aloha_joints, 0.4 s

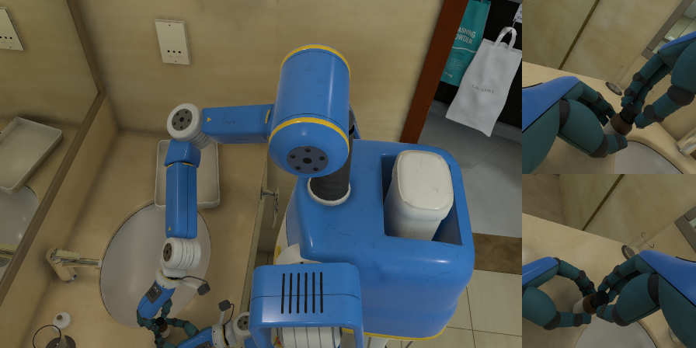R joints 70 28 -94 110 29 -56 72, 424 106 91, 0 0 -100, 70 71 0, 14, tips 11 33 124, 25 64 127, 7 60 126. L joints -12 26 -55 104 100 66 4, 419 116 48, 89 -40 -21, -41 -91 0, 24, tips 15 -24 125, 21 -63 125, 4 -63 125. Torso joints 638. Base. Camera 106 561 1274, 8 -63 -78, -99 -12 0
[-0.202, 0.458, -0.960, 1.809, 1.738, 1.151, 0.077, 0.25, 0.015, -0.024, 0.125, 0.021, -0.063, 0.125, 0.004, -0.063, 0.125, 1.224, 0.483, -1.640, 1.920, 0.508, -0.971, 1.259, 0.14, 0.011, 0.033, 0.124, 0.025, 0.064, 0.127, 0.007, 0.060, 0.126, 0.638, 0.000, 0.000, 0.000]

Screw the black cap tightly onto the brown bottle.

[-0.202, 0.458, -0.960, 1.808, 1.739, 1.151, 0.078, 0.10, 0.018, -0.056, 0.113, 0.020, -0.044, 0.118, 0.004, -0.053, 0.122, 1.224, 0.484, -1.640, 1.921, 0.509, -0.973, 1.259, 0.00, 0.013, 0.038, 0.123, 0.023, 0.059, 0.125, 0.007, 0.058, 0.125, 0.638, 0.000, 0.000, 0.000]
